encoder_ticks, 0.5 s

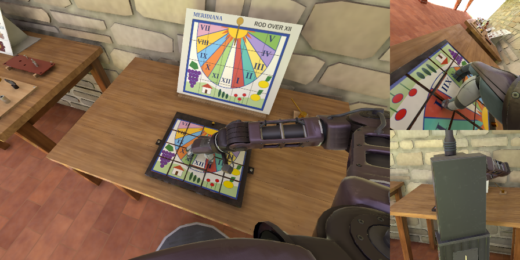R joints 62 56 -97 124 46 -39 20, 372 -83 874, 0 0 -100, 50 87 0, 52, tips 13 6 105, 20 71 105, 5 71 105, -8 36 48, -18 35 43. Torso joints 722. Base. Camera 121 -16 1431, 55 -11 -83, -19 -98 0
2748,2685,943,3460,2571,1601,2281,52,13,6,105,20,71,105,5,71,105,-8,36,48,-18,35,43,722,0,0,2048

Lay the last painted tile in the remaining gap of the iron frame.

2748,2684,943,3461,2571,1600,2282,59,13,2,105,20,76,105,5,75,105,-9,35,48,-18,35,43,722,0,0,2048
